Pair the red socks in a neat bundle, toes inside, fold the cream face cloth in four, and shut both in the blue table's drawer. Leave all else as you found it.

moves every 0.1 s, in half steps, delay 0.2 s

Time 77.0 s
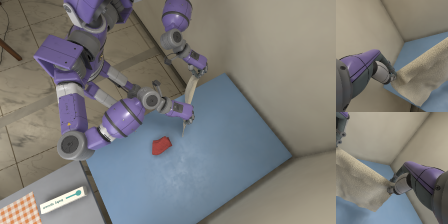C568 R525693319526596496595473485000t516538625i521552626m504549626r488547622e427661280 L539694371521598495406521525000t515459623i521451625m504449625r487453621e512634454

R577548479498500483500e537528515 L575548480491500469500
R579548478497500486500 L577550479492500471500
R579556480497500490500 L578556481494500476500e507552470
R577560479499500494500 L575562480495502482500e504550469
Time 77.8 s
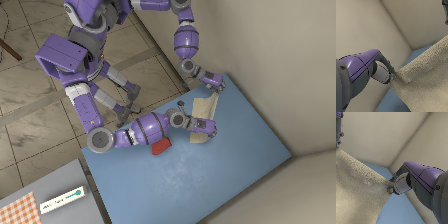C568 R556718311538592494591461486000t516538625i521552626m504549626r488547622e445674290 L570718362548587487417550523000t515459623i521451625m503449625r487453621e514656442

R555578485 L554578486499500498500e487568457
R546568488 L546568488e483570466
R537562490 L538564492
R531554491 L532554493
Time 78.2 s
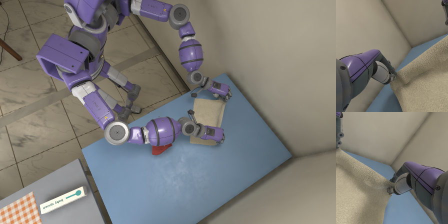C568 R567734308538592494591461486000t516538625i521552626m504549626r488547622e455680299 L581734359549586487417551523000t515459623i521451625m503449625r487453621e512670433

R528548493 L528546493
R523544493 L521544494
R513526495 L514528497
hold
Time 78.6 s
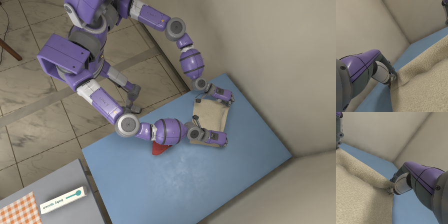C568 R573743306539592494591461486000t516538625i521552626m504549626r488547622e461684306 L587743358549586487417551523000t515459623i521451625m503449625r487453621e509678427

hold
hold
hold
R502502499t501515495i499493497m501497498r499503500 L502500499t501493497i500503498m501501498r500497501
Rt500501498i500506500m500509500r499511501 L504498498t501505500i500492501m500491500r500492501
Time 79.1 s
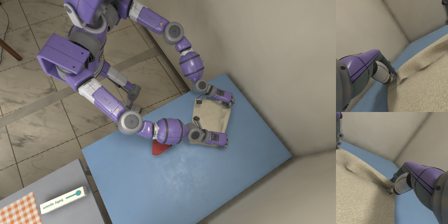C568 R574745306539592494591461486000t516538625i521552626m504549626r488547622e463685310 L588746358550586487417551523000t515459623i521451625m503449625r487453621e506681424

R502500499t499486499i500516501m500516500r499521501 L504498498t500517501i501482501m500483500r499481501
R502498499t499481500i500517500m500518500r500522500 L504498498t500521502i501480501m500480500r500480500
R503496501t499482500i500516499m501512499r501515499 L504496498i500484500r501485500
R503496501t500491500i500508499m500510499r501508499 L504498498r501491499
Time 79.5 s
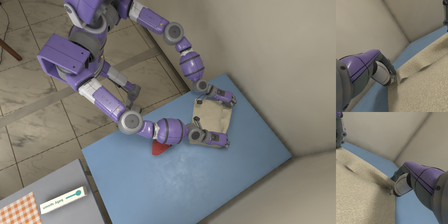C568 R574745306539592494591461486021t515529625i521566627m504563626r487566623e463685310 L589745357550586487417551523022t515471624i522435625m504433625r487436622e506681424

L504500498t500507500r500495500
R502498499t501497500 L504500498t500506500
R502498499t500499500 L504500500t500506500r500498500
Rt500499500 L504500500t500506501
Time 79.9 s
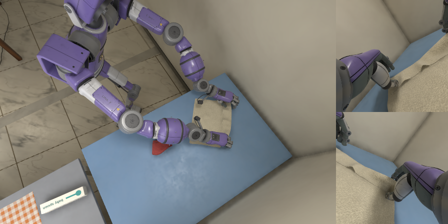C568 R574745306539592494591461486037t515521624i521573626m504572625r488574622e464685310 L589745357549586487417551522035t515477624i521427625m504427625r487427622e506681423

R503498501 L504500500
R503496501t500501500 L504500498
R502490499 L504494498
R499484498t500498500i500503500m500503500r500503500 L502486499t500506500i500496500m500496500r500497500
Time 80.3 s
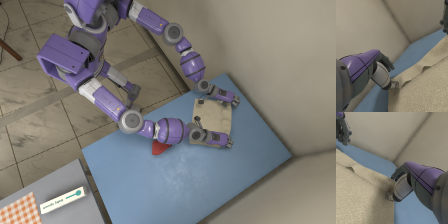C568 R575744306539592494591461486039t515519624i521573626m504573625r488574622e464684310 L590744357549586487417551523039t515481624i521427625m504427625r487426622e506681423

R491466500497492504500t500494500i500506500m500507500r500506500 L490466503503504505500t501509500i500493500m500494500r500494500
R478452505495484507500 L471450506505510511500t500504500r500494500e533438551
R458454506491472513500 L453448508509518518500t501500500m500497500e534422561
R444468509490464521500 L435460509513524525500t500498500e528424560
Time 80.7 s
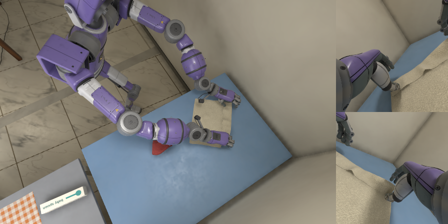C568 R574739306538592494592462490046t515517624i521577626m504578625r488578622e463682308 L589739357547587487416549525051t515488624i521422625m504422625r487422622e508678425

R437476505489462523500 L425470511516528528500t500498500e520428557
R434484507489460523500 L419480512516530528500e512428546
R430492509489458522500 L416492511515530529500
R430508513490458521500 L418510511515526529500
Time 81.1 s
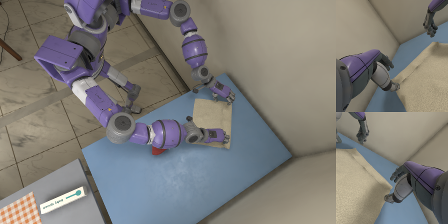C568 R560733307524597495595477519050t515514624i521579626m504580625r488580622e458662297 L572732359528595489416530546051t515486625i521420625m504420625r487420622e514659439

R432520512490460521500 L420524510514524527500
R434528511490462521500 L420530510514526527500
R443524511493468517500 L430528509512522523500
R465516507497482511500 L458518506507512514500
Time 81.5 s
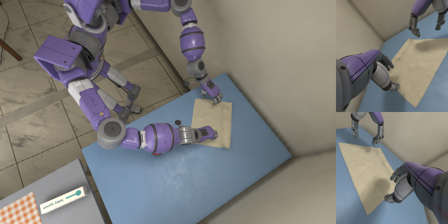C568 R547735309514599493589491544050t515514624i521579626m504580625r488580622e452663292 L557735361510599494421512561051t515486625i521420625m504420625r487420622e514654443

hold
hold
R502500499500500500500
hold
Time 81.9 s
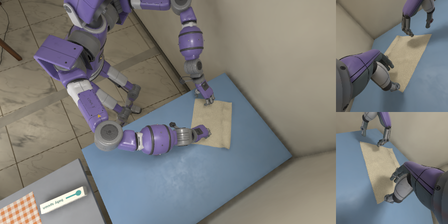C568 R541738310508599491584497554050t515514624i521579626m504580625r488580622e450665291 L549738363501600498426502567051t515486625i521420625m504420625r487420622e514652443

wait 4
R502500499
hold
hold
R497526499500502500500 L501526502500502500500
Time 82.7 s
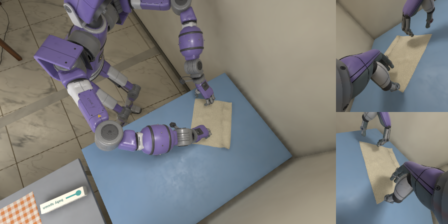C568 R541738310509599491584497554050t515514624i521579626m504580625r488580622e450665291 L549738363501600498426502567051t515486625i521420625m504420625r487420622e514652443

R494550496500504500500 L502550504500504500500
R495558498 L500558504
R500546500t500505500i500497500m500497500r500497500 L501546502t500497500i500503500m500502500r500503500
R504526503t500507500i500495500m500495500r500495500 L501526497t500495500i500505500m500505500r500505500
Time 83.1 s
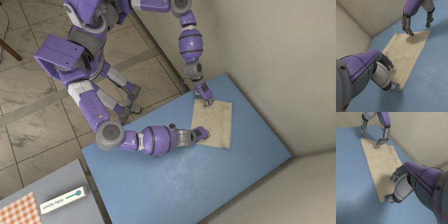C568 R541744310508599491585498552050t515514624i521579626m504580625r488580622e450667291 L549744363501600498427502568051t515486625i521420625m504420625r487420622e514656443

R503514501t500507500i500495500r500495500 L503512496r500505500
Ri500495500m500495500r500495500 L504512495i500505500m500505500r500505500
R505512502502500499500t501501500i500495500m500495500r500495500 L507512496499500498500i500505500m500504500r500505500
R506512504i500495500m500495500r500495500 L509512495i500505500m500504500r500505500
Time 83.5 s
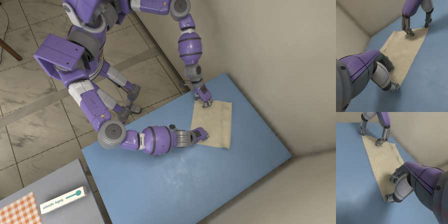C568 R541747310508599491585498552044t514516624i521574626m504575625r488575622e451671293 L549748363501600498427502568046t514487625i521425625m504425625r487424622e514660441

R506512504503498496500i500494500m500495500r500495500 L509512495i500505500m500504500r500505500
R506512504t502502500i500494500m500495500r500495500 L507512496i500504500m500504500r500505500
R505512502t502502500i500494500m500495500r500495500 L507512496t501493500i500504500m500504500r500505500
R506514504i500494500m500495500r500495500 L509512495t501498500i500505500m500504500r500505500
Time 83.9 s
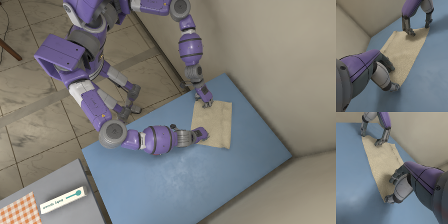C568 R542747311509599491585497552041t513513624i521568626m504569625r488569622e452671293 L550748362501600498427502568042t514487625i521431625m504430625r487431622e514660440

R506514504i500494500m500495500r500495500 L509512495m500504500r500505500
R505512504t501504500i500494500m500495500r500495500 L507512496i500505500m500504500r500505500
R505512504503500496500i500494500m500495500r500495500 L507512496498500496500i500505500m500504500r500505500
R505512504t502504500i500494500m500495500r500495500 L507510496i500505500m500504500r500505500
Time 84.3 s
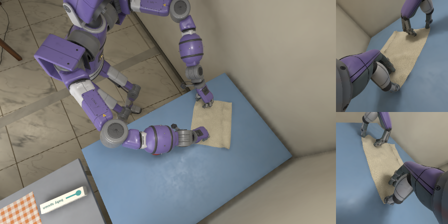C568 R543747311509599491585497553037t513510624i521560626m504563625r488563622e453672294 L551748361501600498427502568039t514490625i521436625m504435625r487437622e514660439

R504512503i500494500m500495500r500495500 L507512496t501495500i500505500m500504500r500505500
R505514502i500493499m500495500r500495500 L509512495i500505500m500505500r500506500
R506514504i500493499m500495500r500495500 L509512495497500499500i500505500m500505500r500506500
R505514504504498498500i500494499m500495500r500495500 L509510495i500505500m500505500r500506500
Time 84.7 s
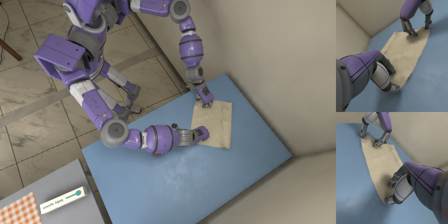C568 R544747312511599492585495552030t513510624i521554626m504557625r488556622e453672294 L552748360502600498427503568036t514492624i521443625m504440625r487443622e514661438

R506512504m500495500r500495500 L507510496i500505500m500505500r500506500
R506512504m500494499r500494500 L509510495498500496500i500506499m500505500r500505500
R505510504503500496500t502512500i500499499m500499499 L506508495i500506499m500505500
R502494504t503518499i500497499m500498499e497490495 L505492497m500505500e503492501
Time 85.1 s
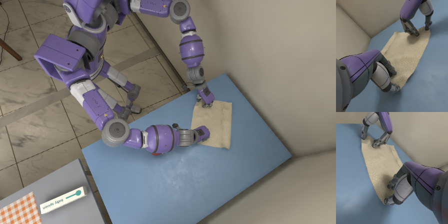C568 R546747313511599493585495553024t513508624i521545624m504549625r488549622e454673296 L553748359503600498427503568028t514492624i521450626m504447625r487451622e514661437

R501474502t503523498i499495498m501497499 L504472498m500505500e503476505
R502456499t503519497i499496498m501495498 L504456498t501486499i499502499m500502499e503468510
R497454499t501513498m501495499 L500454500t501481498i499504498m500503498e502468508
R498470501t501510498 L500470500t500489500i500497501m500501500
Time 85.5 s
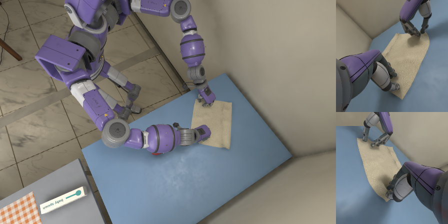C568 R546744313512599493585493553002t515527623i520541622m504547624r488547622e454670294 L554744359503600497427504568017t515486624i521455624m504452625r487453622e514659438

Rt501510498m500498500 Lt500493501i501495502
Lt500494501i501490504m500496501r500496500
Lt500493500
Rt501509498 Lt500492500
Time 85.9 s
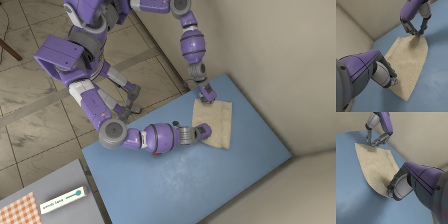C568 R546739313512599494585493553000t515529623i520543623m505543624r488547622e453667293 L554739359504600497427505568001t515472624i521457623m504453625r487453622e514654439

Lt500493500i500497501m500496501r500497500
L498502501t500501500i500494499m500489500r500492500
Rt501509498 L497504504t500509500i500485500m500488500r500488500
L496506505t500515500i500480500m500486500r500485500
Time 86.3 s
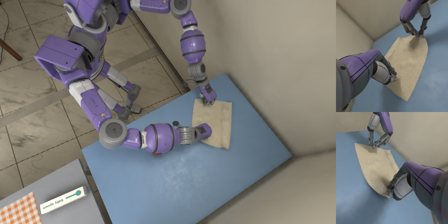C568 R546739313512599494585493553000t516530623i520544623m505543624r488547622e453667293 L554739359504600497427505568000t515463625i521449626m504446626r487447622e514654439

L496506505501500502500t500517500i500479501m500486500r500484500
Rt501509497 L495506503t500517500i500482500m500483500r500482500
L495506503m500486500r500486500
L493506504
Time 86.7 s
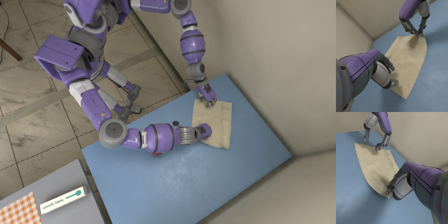C568 R546739313512599494585493553000t516530623i520544623m505543624r488547622e453667293 L553740360503600497427504568035t515479625i521428626m504430625r487430622e514655439

L495506503i500498500
L496508505
L496508505501500502500
L496506505
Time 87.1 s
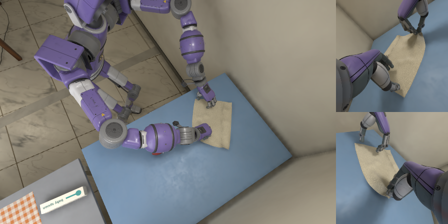C568 R546739313512599494585493553000t516530623i520544623m505543624r488547622e453667293 L552741360503600497427504568054t515488625i521419626m504419625r487419622e514655440

L496504505
L496506505
L495506503
L495508503
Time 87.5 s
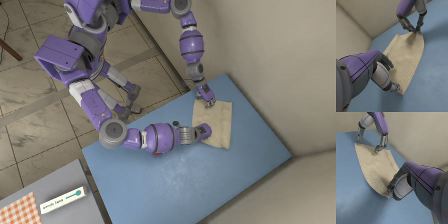C568 R546739313512599494585493553000t516530623i520544623m505543624r488547622e453667293 L551742361502600498427503568054t515488625i521419626m504419625r487419622e514656441

L496510505501500502500
L497520504
L498534501t500499500m500501500r500501500
L499534498t500494500i500505500m500505500r500505500
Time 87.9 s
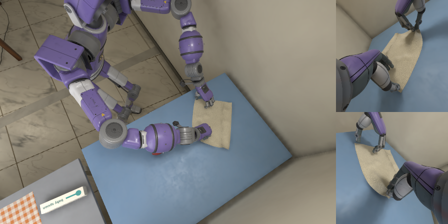C568 R546739313512599494585493553000t516530623i520544623m505543624r488547622e453667293 L550745362501600498427502568054t515488625i521419626m504419625r487419622e514658441

L504516498
L505512497t500494500i500505500m500505500r500505500
L507512496499500498500t501500500i500506500m500505500r500505500
L507512496i500506500m500505500r500506500
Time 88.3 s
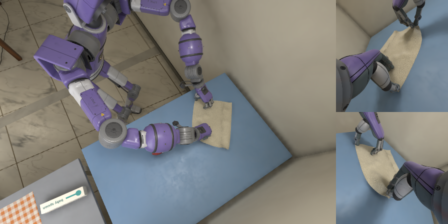C568 R546739313512599494585493553000t516530623i520544623m505543624r488547622e453667293 L550748362501600498427502568050t515488625i521423626m504424625r487423622e514660440

L507512496t501499500i500506500m500505500r500506500
L504512495t500498500i500506500m500505500r500506500
L505512497t500498500i500506500m500505500r500506500
L505512497498500496500i500506500m500505500r500506500
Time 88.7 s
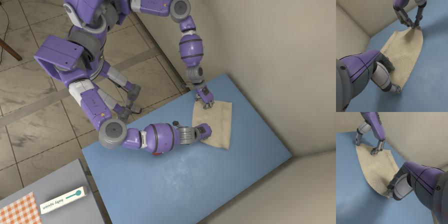C568 R546739313512599494585493553000t516530623i520544623m505543624r488547622e453667293 L551748360501600498427502568048t515493624i521430626m504430625r487430622e514660439

L505512497i500506500m500505500r500506500
L505512497t501497500i500507500m500505500r500506500
L507512496i500507500m500505500r500506500e498504492
L505512497i500507499m500505500r500506500
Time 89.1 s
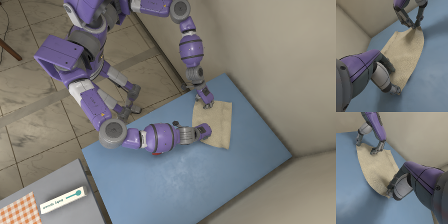C568 R546739313512599494585493553000t516530623i520544623m505543624r488547622e453667293 L552748360502600498427503568044t514495624i521436626m504436625r487437622e514661438

L505512497i500507500m500505500r500506500
L504512498i500507500m500505500r500506500
L505512497i500506500m500505500r500506500
L505512497i500508499m500505500r500506499
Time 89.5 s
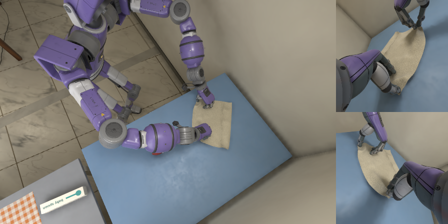C568 R546739313512599494585493553000t516530623i520544623m505543624r488547622e453667293 L553748359502600498427503568037t514495624i521444626m504442625r487445622e514660437

L504512495499500498500m500506499r500506499
L504512495m500505500
L504512495m500505500
L505512497t501489500i500501500m501500500
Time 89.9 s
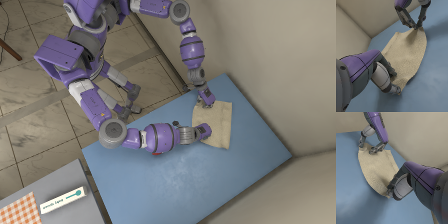C568 R546739313512599494585493553000t516530623i520544623m505543624r488547622e453667293 L554748358503600498427503568029t514495624i521453625m504449625r487452621e513661435

Lt501482500i500503499m500501499
Lt502476498i499506497m500502498
Lt502475498i499507497m500505498
Lt502480497i499504498m500505499
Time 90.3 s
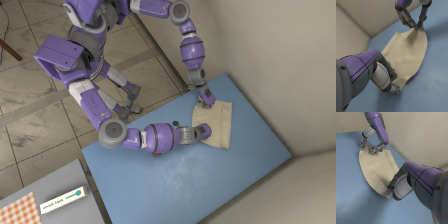C568 R546739313512599494585493553000t516530623i520544623m505543624r488547622e453667293 L554748357502600498426503568016t514486624i521457623m504452624r487453621e513661435

hold
Lt502490498m500502500
L502510499t502487497i500502499m501502499
L502508499t502483496i500504498m501503498
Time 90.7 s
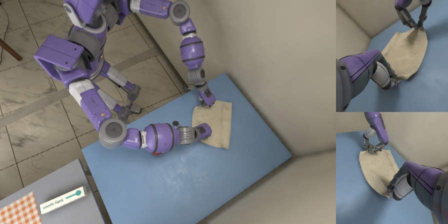C568 R546739313512599494585493553000t516530623i520544623m505543624r488547622e453667293 L554748357503600498427504568001t514474623i520460621m504456624r487453621e513661435

L504506498
Lt502483496m500503499e499514507
L503504496i498503499
L502502499
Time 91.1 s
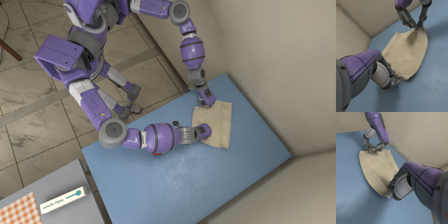C568 R546739313512599494585493553000t516530623i520544623m505543624r488547622e453667293 L555748357503600498427504568000t514473623i522460621m505456624r487453621e513662435

hold
L500500500t502484496i499506497
hold
hold
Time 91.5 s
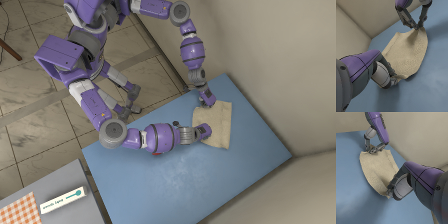C568 R546739313512599494585493553000t516530623i520544623m505543624r488547622e453667293 L555748357503600498427504568000t515472623i521458623m504456624r487453621e513662436

hold
R496468500 L488468499i497505498
R490436503 L476436501
R485420505499498498500 L466416504500496500500
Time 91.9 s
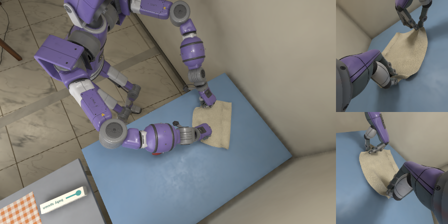C568 R546737313512599494585493553000t516530623i520544623m505543624r488547622e452666292 L554746357503600497427504568000t515471623i523458623m504456625r487453621e514661437

R480426506501496497500 L458418506499490503500t502484495
R479432504502492495500 L452418507500480504500
R478438505503488492500e468474481 L446418508503470505500e498446510
R475440504503486492500 L439416509503464505500e494438501
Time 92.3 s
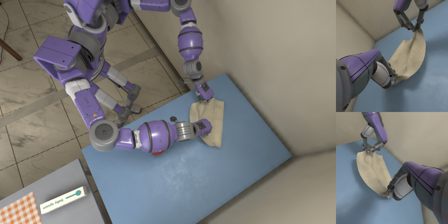C568 R543723314514599494584491554000t516530623i520544623m505543624r488547622e448659289 L547731358503600497423504564000t515472623i522459622m504456625r487454621e514653442

R472442503502486490500 L435418509503462505500e492440493
R473444505502486490500 L434420507502462508500e487444488
R474444506502486490500 L436426506504462507500e486444482
R472448507503488492500 L434434507504464507500e485452476
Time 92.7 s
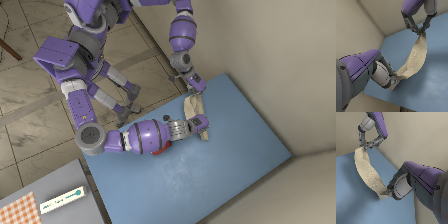C568 R537708315523597497576484563000t516530623i520544623m505543624r488547622e438654284 L533711360499600498408500539000t515472623i522459622m504456624r487454621e513638443

R471446508503488492500 L430436504504464507500e484454472
R470446511502486490500 L430438504504464507500e481454467
R471452513502486490500 L429446502504464507500e479458464
R471450513503486492500 L428446501503464505500e478462462
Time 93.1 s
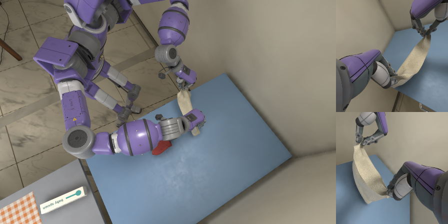C568 R532699317528596500570479569000t516530623i520544623m505543624r488547622e433652282 L521699361496600499402496518000t515471623i522458622m504456624r487454621e510631439

R471450513503488492500 L428450501503466505500e476464463
R471448515503488492500 L428448501502464508500e474462462
R473456514503488492500 L434454502502466508500
R483470506 L457470499502478504500
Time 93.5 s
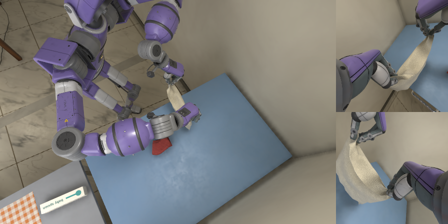C568 R526688320534594504562474574000t516530623i520544623m505543624r488547622e426651280 L506688362493600498401493493000t515471623i522458622m504456624r487454621e506622432

R493492504 L484492499
hold
hold
hold
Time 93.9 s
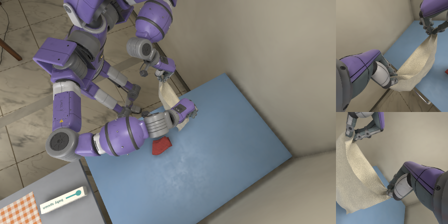C568 R523683321537593507557472577000t515530623i520544623m505543624r488547622e423650279 L498683362491600498403491479000t515471623i522458622m504456624r487454621e502618427

hold
hold
L500500500
hold
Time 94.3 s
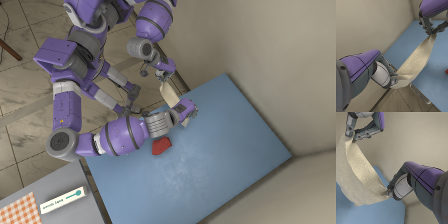C568 R523683321537593507557472577000t515530623i520544623m505543624r488547622e423650279 L498683362491600498403490480000t515471623i522458622m504456624r487454621e502618427

hold
hold
hold
hold
